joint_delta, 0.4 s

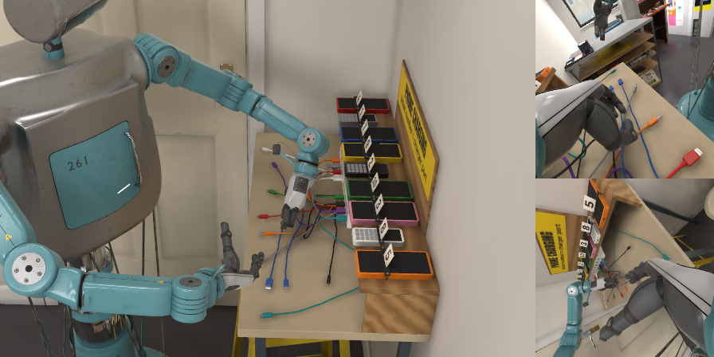R joints 55 7 -64 57 -60 63 -124, 433 125 201, -59 78 21, 35 48 -80, 96, tips 15 -12 123, 21 106 124, 4 106 125. L joints -5 56 -2 90 96 -71 -56, 328 383 49, -22 -17 -96, -61 79 0, 7, tips 18 -31 106, 18 -62 108, 6 -44 74. Torso joints 415. Base. Camera 1168 -619 1072, -55 62 -56, 74 67 0

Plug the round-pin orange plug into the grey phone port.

R500501500502500499500500t500500500 L466492513511493528507499t500500500i500501500m500500500 B500500500
